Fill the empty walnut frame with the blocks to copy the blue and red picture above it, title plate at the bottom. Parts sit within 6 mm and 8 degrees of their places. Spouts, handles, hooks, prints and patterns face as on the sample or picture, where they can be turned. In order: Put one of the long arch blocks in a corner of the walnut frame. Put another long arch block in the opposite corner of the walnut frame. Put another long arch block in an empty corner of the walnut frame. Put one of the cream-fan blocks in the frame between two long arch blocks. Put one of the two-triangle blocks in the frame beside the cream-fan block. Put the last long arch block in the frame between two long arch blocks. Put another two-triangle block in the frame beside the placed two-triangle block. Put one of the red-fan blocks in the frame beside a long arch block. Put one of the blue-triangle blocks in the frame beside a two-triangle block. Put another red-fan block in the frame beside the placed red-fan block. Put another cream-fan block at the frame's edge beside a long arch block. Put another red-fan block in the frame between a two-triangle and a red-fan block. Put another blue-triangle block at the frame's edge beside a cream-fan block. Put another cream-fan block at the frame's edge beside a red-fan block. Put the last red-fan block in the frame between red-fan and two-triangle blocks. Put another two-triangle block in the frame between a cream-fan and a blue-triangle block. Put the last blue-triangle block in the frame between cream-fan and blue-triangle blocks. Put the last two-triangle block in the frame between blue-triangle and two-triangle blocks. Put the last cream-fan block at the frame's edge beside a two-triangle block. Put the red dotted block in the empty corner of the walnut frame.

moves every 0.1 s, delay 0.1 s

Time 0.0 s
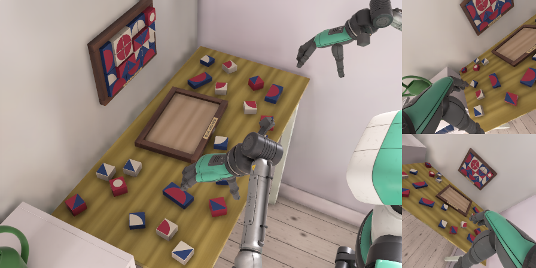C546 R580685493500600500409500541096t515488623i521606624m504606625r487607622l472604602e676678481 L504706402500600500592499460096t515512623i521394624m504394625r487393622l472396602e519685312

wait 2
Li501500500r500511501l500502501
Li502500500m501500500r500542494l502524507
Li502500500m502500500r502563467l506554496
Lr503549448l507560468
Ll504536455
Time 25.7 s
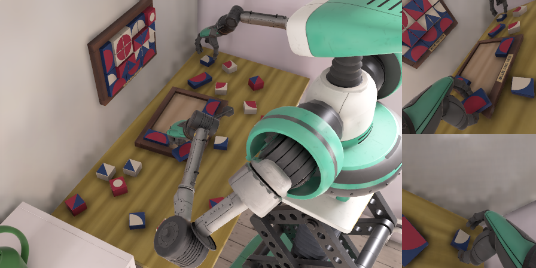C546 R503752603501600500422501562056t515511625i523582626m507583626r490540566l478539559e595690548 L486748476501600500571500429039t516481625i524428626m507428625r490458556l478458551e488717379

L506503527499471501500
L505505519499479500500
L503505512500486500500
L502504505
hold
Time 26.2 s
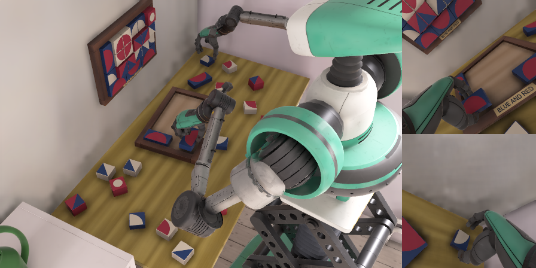C546 R503752603501600500422501563056t515511625i523582626m507583626r490540566l478539559e595690548 L488750487500600500593500463039t516481625i524428626m507428625r490458556l478458551e494724397

L500500500500500500500
hold
L500500500
L501503499
L502506499
L501507499
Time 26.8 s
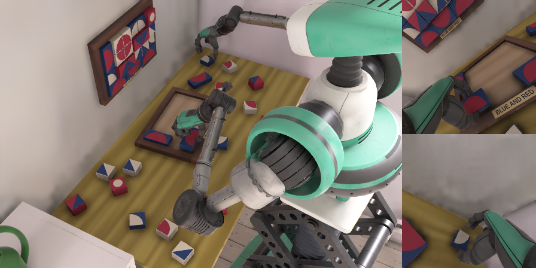C546 R503752603501600500422501563056t515511625i523582626m507583626r490540566l478539559e595690548 L488751487500600500593500464039t516481625i524428626m507428625r490458556l478458551e494724397

L500506500
L501504498
L502502497e498498495
L501501497
hold
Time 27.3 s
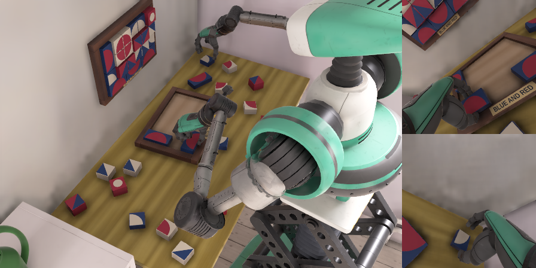C546 R503752603501600500422501563056t515511625i523582626m507583626r490540566l478539559e595690548 L489754486500600500593500464039t516481625i524428626m507428625r490458556l478458551e495724396

hold
hold
R500507500t500502500i500498500m500497500 L500500499t500490498i499506499m499505499r500499500
R501513500501500500500t500504500i500496500m500495500 L500501499t500496500i500502500m500502500
R501515499m500495500 Lt500501500i500499500m500499500r500501500
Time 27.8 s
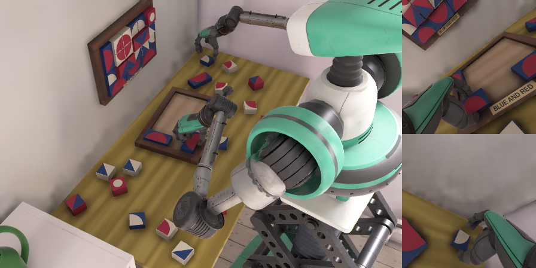C546 R503753603501600500422501563056t515511625i523582626m506582626r490540566l478539559e595690548 L489754486500600500593500464039t516481625i524428626m507428625r490458556l478458551e494724395

R501512500t500504500i500495500m500494500 Lt500501500i500499500m500499500r500501500
R500507500t500504500i500494500m500494500 L500499499t500502500i500498500m500498500
Rt500504500i500493500m500494500 L501496499t500503500i500498500m500498500
Rt500505500i500493500m500494500 L501489500t500506500i500494500m500495500r500500501l500501501
Rt500500499i500492499m500500499 L501484500501501500500t499506500i500492500m500493500r500501504l501503503
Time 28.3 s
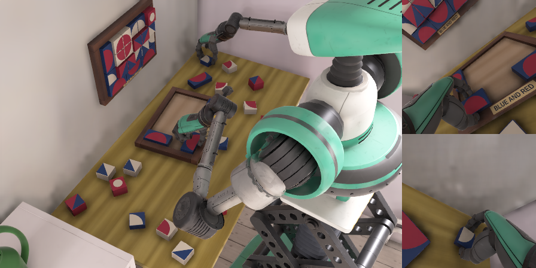C546 R503758603501600501422500563041t515517625i523573626m506573626r490540566l478539559e594693547 L489753486500600500593500464045t516485625i524424626m507424625r490458556l478458551e494724396

R500498500t500505499i500497499m500498499 L501487497500505500500t499504500i500494500r500499505l500501503
R500495499500499500500t501512498i500496498m500496498r500500498l501500498 L502493492500509500500t499501500r500501506l501501505
R499488492500496500500t502517497i499495498m500494498r500500497 L504497486500516500500
R497481483500492500500t501515498i499494499l501500497 L506498480500523499500r500502503l500500503
R493479470500486500500i499493499m499493499r500500497 L508497475500529499500r500500502l500500502
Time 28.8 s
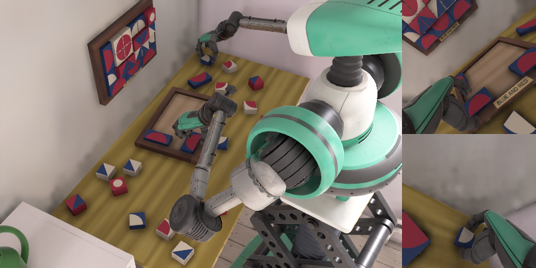C546 R503756602501600501421501561039t515518624i524571625m507572625r490540564l479539558e595692547 L490748483500600500587500451056t515489625i524417626m507418625r490460563l479460557e492722390

R491482457500481500500r500500497l500500498e512493504 L509497473500532500500r500500502e487474449
R489487448500477500500m500493498r500500497l500500498 L508497473500533500500
R488491444499474500500 L507498475500534500500r500500501l500500501
R487494441499472500500r500500497l500501498 L506499476500534499500
R487495440499472500500 L505498476500533499500l501501501
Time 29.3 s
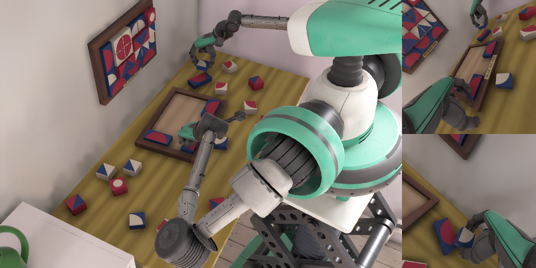C546 R498748579501600501404501529039t515518624i523571626m507571625r491540560l479539554e601690549 L495747469500600499546500411056t515489625i524417626m507418625r490460566l478460559e486708365

R487495440499473500500 L505499474500533499500
R487495440499473500500r499501499l500501498e488502498 L506499473501533500500
R486497440499472500500e483502497 L508499471501533500500
R486498441500472500500 L510500470500534499500
R487500441500473500500r500501499l500501499 L511501470500534499500
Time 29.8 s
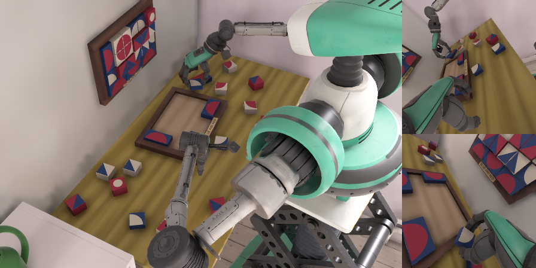C546 R491746547501600501402501478039t515518624i524571626m507571625r490541557l478541552e597691548 L498746455499600500486500401056t515489625i524417626m507418625r490460566l479461560e486689348

R487500441499473500500 L511501470500533499500
R488501441499473500500 L511501470499533500500
R487501441500473500500t501514498r500502499 L511502471499534500500
R487502441500473500500e464504484 L511503471499534499500
R487502442500473500500e463502481 L510503471499533499500
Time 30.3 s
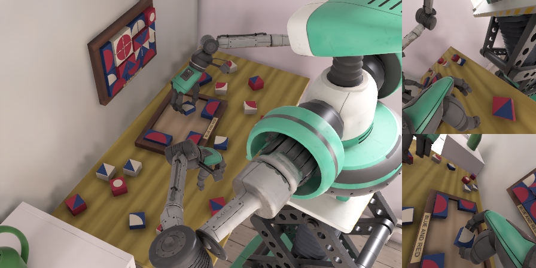C546 R484746515501600501426501433039t515518624i524571626m507571625r490542556l478542551e582695542 L505747440499600500431500428056t515489625i524417626m507418625r490460566l479461560e487680343

R488502446500475500500e464502478 L509503474499531499500
R490502452499478500500e468502477 L508502477499528499500
R493504465499484500500 L506502483499521500500
R495504478500490500500 L504501489500513500500
R498502490500495500500 L502500495500506500500
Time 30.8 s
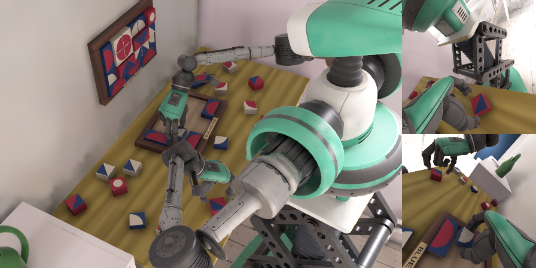C546 R478748489501600501460501408039t515518624i524571626m507571625r490543556l478542551e565696531 L509748427500600501404500472056t515489625i524417626m507418625r490460566l479461560e487680343

L501500499499502500500
hold
L500500500
R500501500
R500503500501501502500
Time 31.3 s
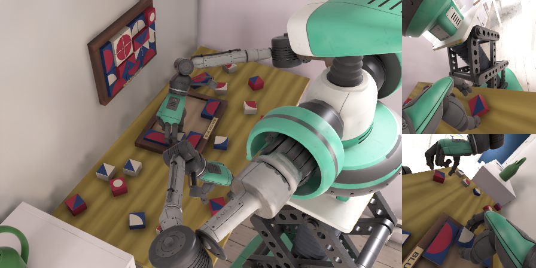C546 R477749486501600501464501407039t515518624i524571626m507571625r490543556l478542551e563697529 L509748426500600500403500477056t515489625i524417626m507418625r490460566l479461560e487681343

R500507500501501503500
R500511500501500502500
R500513500
R500510498
R499506497
